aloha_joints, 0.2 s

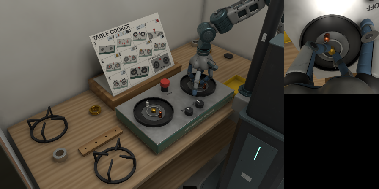R joints -49 -89 26 104 0 51 22, -118 390 104, 0 0 -100, -43 90 0, 13, tips 0 -16 157, 100 0 155, 0 16 157, -100 0 155. Torso joints 588. Base. Camera -986 -129 832, 52 56 -64, 72 -69 -2
[-0.853, -1.545, 0.452, 1.807, 0.002, 0.885, 0.383, 0.08, 0.000, -0.016, 0.157, 0.100, 0.000, 0.155, 0.000, 0.016, 0.157, -0.100, 0.000, 0.155, 0.588, 0.000, 0.000, 0.000]

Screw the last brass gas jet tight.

[-0.853, -1.543, 0.451, 1.805, 0.002, 0.888, 0.250, 0.09, 0.000, -0.018, 0.157, 0.105, 0.000, 0.152, 0.000, 0.018, 0.157, -0.105, 0.000, 0.152, 0.588, 0.000, 0.000, -0.001]
